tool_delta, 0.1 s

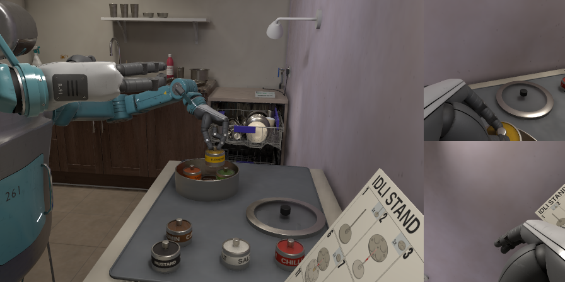R -134 48 559, 23 -9 97, 97 10 -22, 96, tips 15 -12 123, 21 106 124, 4 106 125. L 15 312 996, -2 79 -61, -100 0 3, 2, tips 15 -34 124, 16 -57 125, 7 -45 63. Camera 456, 0 29 96, 100 -2 0

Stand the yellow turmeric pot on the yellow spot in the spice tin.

R500500500 L503548505490501512498t501489497i502511496m500500500
